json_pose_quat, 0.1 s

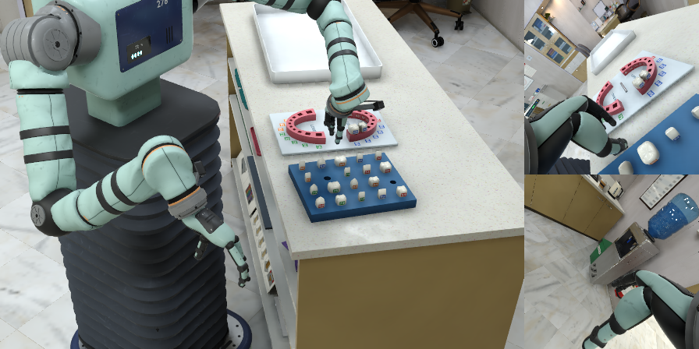R 476 -277 206, -1 0 -100, 100 0 -1, 81, tips 13 -10 103, 18 89 104, 3 90 105. L 323 359 93, 1 1 -100, 80 -60 0, 15, tips 13 -20 105, 13 -58 105, 5 -37 62. Base. Camera 1051 -946 999, -49 66 -57, 81 59 0
{"right": {"position": [0.476, -0.277, 0.206], "rotation": [0.002, -0.707, -0.707, 0.003], "gripper": 0.081, "thumb": [0.013, -0.010, 0.103], "index": [0.018, 0.089, 0.104], "middle": [0.003, 0.090, 0.105]}, "left": {"position": [0.323, 0.359, 0.093], "rotation": [0.002, -0.893, -0.450, -0.004], "gripper": 0.015, "thumb": [0.013, -0.020, 0.105], "index": [0.013, -0.058, 0.105], "middle": [0.005, -0.037, 0.062]}, "base": [0.000, 0.000, 0.000]}

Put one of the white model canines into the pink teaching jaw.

{"right": {"rotation": [0.002, -0.707, -0.707, 0.002]}, "left": {"position": [0.319, 0.320, 0.091], "rotation": [0.000, -0.906, -0.422, 0.002], "gripper": 0.014}}
